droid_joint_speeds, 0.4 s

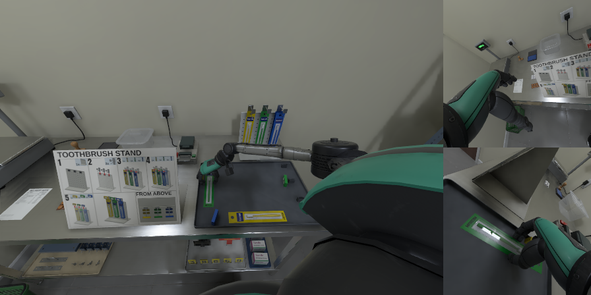R joints 49 53 -72 79 98 -43 -52, 493 -231 19, 1 0 -100, 49 87 0, 34, tips 15 22 125, 23 71 125, 6 72 125, -10 40 66, -22 39 60. L joints 78 58 -34 107 69 -107 34, 459 292 485, 0 1 -100, -100 0 0, 96, tips 15 12 123, 21 -106 124, 4 -106 125, -13 -107 122, -28 -104 102. Torso joints 431. Base. Head -31 39. Camera 75 -45 602, 66 -41 -63, -52 -85 0

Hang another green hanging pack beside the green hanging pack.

[0.00, 0.00, 0.00, 0.00, 0.00, 0.00, 0.00, 0.86, 0.000, 0.011, 0.000, 0.000, -0.015, 0.000, 0.000, -0.012, 0.000, 0.000, 0.000, 0.000, 0.000, 0.000, 0.000, 0.00, 0.00, 0.00, 0.00, 0.00, 0.00, 0.00, 0.00, 0.000, 0.000, 0.000, 0.000, 0.000, 0.000, 0.000, 0.000, 0.000, 0.000, 0.000, 0.000, 0.000, 0.000, 0.000, 0.000, 0.000, 0.000, 0.000, 0.00, 0.00]
